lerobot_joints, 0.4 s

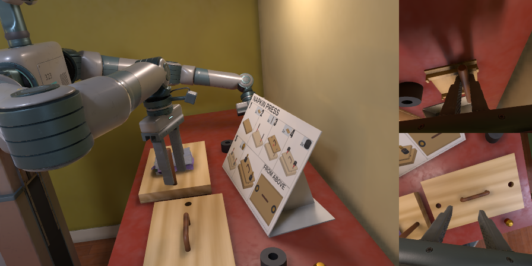R joints 92 54 -92 132 -92 90 -77, 466 -253 188, 4 -2 -100, -42 -91 0, 59. L joints 72 31 -84 40 120 -69 86, 783 260 29, 7 -59 -80, 100 0 8, 16. Torso joints 749. Base. Camera 557 -965 565, -2 93 -36, 99 -3 -14
{"right_j1.pos": 92.0, "right_j2.pos": 54.4, "right_j3.pos": -91.7, "right_j4.pos": 132.2, "right_j5.pos": -92.3, "right_j6.pos": 89.9, "right_j7.pos": -77.1, "right_grip.pos": 46, "left_j1.pos": 71.7, "left_j2.pos": 31.2, "left_j3.pos": -83.9, "left_j4.pos": 40.4, "left_j5.pos": 120.1, "left_j6.pos": -69.1, "left_j7.pos": 86.0, "left_grip.pos": 13, "t1.pos": 748.8, "forward.pos": 0.0, "left.pos": 0.0, "turn_left.pos": 0.0}

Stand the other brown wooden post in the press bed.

{"right_j1.pos": 91.9, "right_j2.pos": 54.4, "right_j3.pos": -91.7, "right_j4.pos": 132.2, "right_j5.pos": -92.3, "right_j6.pos": 89.9, "right_j7.pos": -77.1, "right_grip.pos": 46, "left_j1.pos": 78.4, "left_j2.pos": 35.0, "left_j3.pos": -86.7, "left_j4.pos": 47.9, "left_j5.pos": 119.8, "left_j6.pos": -74.3, "left_j7.pos": 90.6, "left_grip.pos": 0, "t1.pos": 749.4, "forward.pos": 0.1, "left.pos": -0.1, "turn_left.pos": 0.0}
